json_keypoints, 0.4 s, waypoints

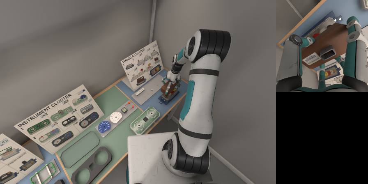R 594 -141 987, 0 0 -100, 78 62 0, 75, tips 0 -46 146, 96 -31 142, 26 37 146, -26 37 146, -89 -29 145. Camera 15 179 1763, 56 -5 -83, -9 -100 0
{"arm": {"points": [594.5, -141.3, 1106.6, 557.1, -171.2, 986.7, 631.6, -111.6, 986.6], "thumb": [0.0, -45.8, 146.0], "index": [96.3, -31.1, 141.7], "middle": [26.2, 37.4, 146.3], "ring": [-26.4, 37.2, 146.0], "little": [-89.1, -28.9, 144.7]}}

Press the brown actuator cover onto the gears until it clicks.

{"arm": {"points": [586.7, -148.7, 1104.5, 555.1, -173.9, 984.5, 617.9, -123.6, 984.4], "thumb": [0.0, -10.2, 130.4], "index": [91.3, -29.3, 144.6], "middle": [16.2, 6.4, 135.3], "ring": [-15.4, 7.2, 135.0], "little": [-89.2, -28.9, 144.6]}}
